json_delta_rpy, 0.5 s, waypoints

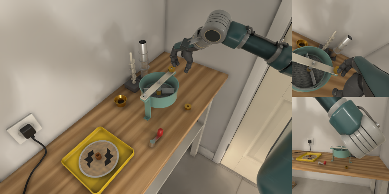R 482 -282 190, 1 0 -100, 99 -14 1, 40, tips 14 19 124, 23 74 125, 6 73 125, -10 40 60, -22 39 55. Base. Camera 122 220 640, 53 -46 -71, -69 -73 -4

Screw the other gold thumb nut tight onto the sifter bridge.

{"arm": {"position": {"x": -59.8, "y": 9.3, "z": -99.6}, "rotation": {"roll": 0.0, "pitch": 0.4, "yaw": -28.0}, "grip": 0.42, "thumb": {"thumb_x": 0.9, "thumb_y": -0.2, "thumb_z": 0.0}, "index": {"index_x": 0.0, "index_y": 0.4, "index_z": 0.0}, "middle": {"middle_x": 0.0, "middle_y": 1.0, "middle_z": 0.0}, "ring": {"ring_x": -0.3, "ring_y": 0.0, "ring_z": 3.5}, "little": {"little_x": 1.1, "little_y": -0.1, "little_z": 3.1}}, "base": {"forward": 0.0, "left": -0.1, "turn_left": 0.0}}
